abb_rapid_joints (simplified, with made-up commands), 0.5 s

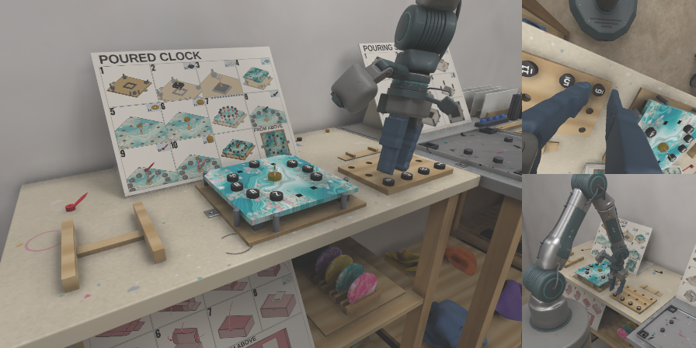R joints 23 33 128 31 23 -35, 424 -115 40, 5 20 -98, 28 94 20, 30. Torso joints 212. Base. Camera 253 497 280, 57 -72 -39, -79 -62 -2
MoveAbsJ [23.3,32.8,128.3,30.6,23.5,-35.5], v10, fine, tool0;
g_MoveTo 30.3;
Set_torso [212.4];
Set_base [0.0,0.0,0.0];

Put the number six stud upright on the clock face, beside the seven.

MoveAbsJ [23.5,36.4,127.7,34.4,21.0,-39.9], v50, fine, tool0;
g_MoveTo 27.2;
Set_base [0.0,-0.2,0.0];
